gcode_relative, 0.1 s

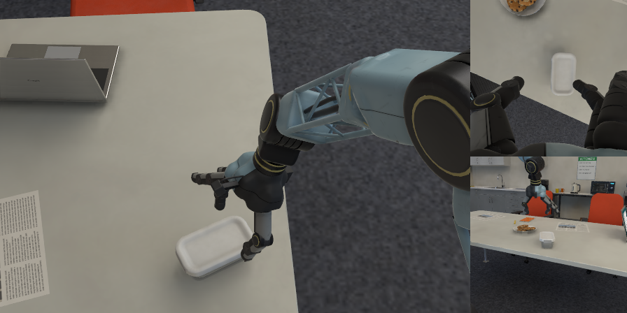R 699 -93 966, 17 33 -93, 93 -36 4, 97, tips 0 -61 176, 30 122 160, 0 59 178, -30 125 157. Camera 271 344 1962, 43 -44 -79, -74 -68 -2

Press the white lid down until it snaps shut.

G91 G1 X-0.8 Y0.1 Z0.5 A0.0 B0.0 C0.0 S99.7
